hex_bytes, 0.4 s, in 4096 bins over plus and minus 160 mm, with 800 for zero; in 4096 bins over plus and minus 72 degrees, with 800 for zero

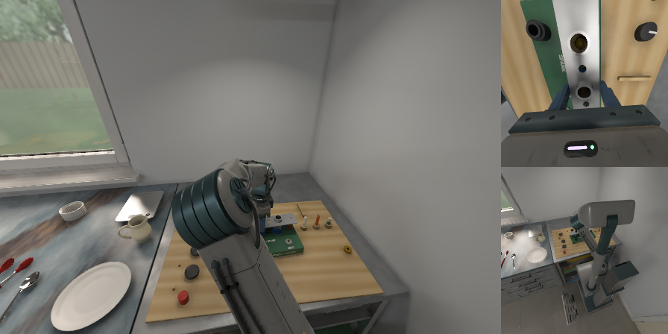R 36 538 537, 0 100 1, -18 -1 98, 56. Base. Camera 1539, 0 48 88, 100 0 0

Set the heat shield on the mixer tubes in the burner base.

80880587A800800800962800800800
